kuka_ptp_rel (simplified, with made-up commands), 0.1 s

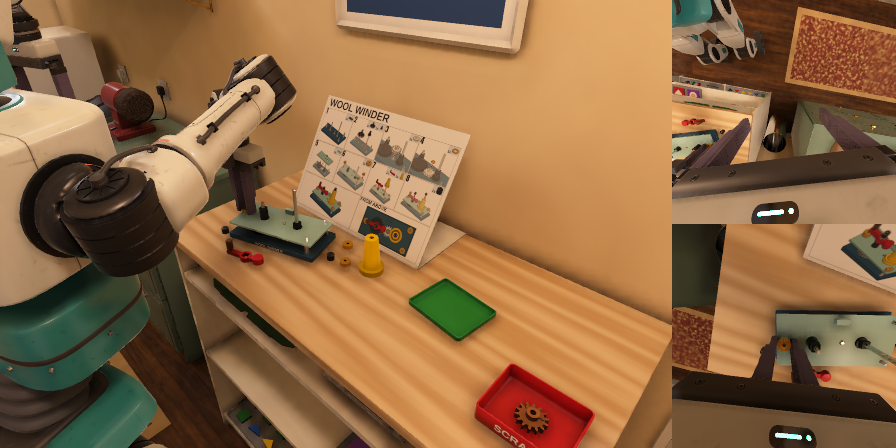R joints 101 -3 -121 61 -64 70 65, 530 14 904, 0 0 -100, -16 -99 0, 24. L joints -12 118 30 110 121 -94 32, 363 369 1133, 0 0 -100, 0 100 0, 128. Torso joints 387. Base. Camera -193 -625 1454, 74 40 -54, 46 -89 -3

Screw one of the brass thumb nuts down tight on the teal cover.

R: PTP_REL {A1 0.53, A2 -0.35, A3 -1.11, A4 -0.01, A5 1.27, A6 -0.61, A7 12.09}
R: GRIP(0.3)
